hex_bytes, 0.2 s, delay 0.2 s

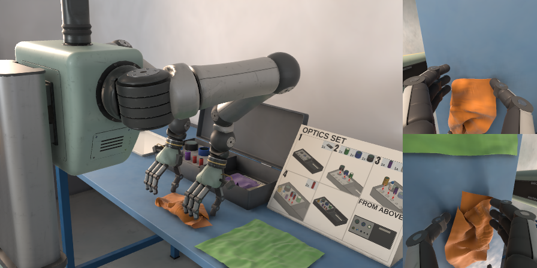R 19 615 1155, -24 95 -20, -72 -31 -62, 75, tips 0 -47 145, 23 46 147, 0 46 147, -23 46 146. L -119 615 1319, -22 95 -19, 73 30 61, 76, tips 0 48 145, 23 -46 147, 0 -46 147, -23 -45 147. Base. Camera 647, 1 30 95, 100 -2 0

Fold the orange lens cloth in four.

7FA82679C8008008005848007F080680080080080080080080080080080080080080080080064A800800800800800800800800800800800800800800800
